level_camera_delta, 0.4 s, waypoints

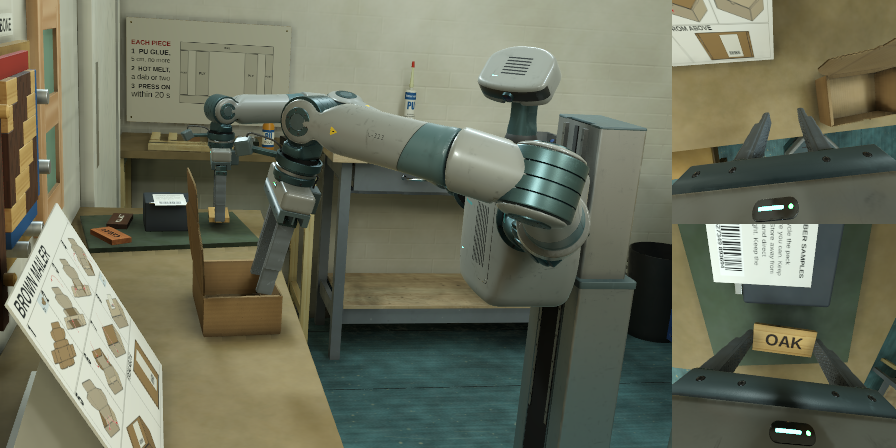R -268 501 2019, 0 100 0, -17 0 98, 109. L -90 398 1202, -25 96 11, -24 -17 96, 50. Base. Camera 551, 2 25 97, 100 -6 0

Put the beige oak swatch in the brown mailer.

R517422428500499500485 L501500500500500500500 B500500500
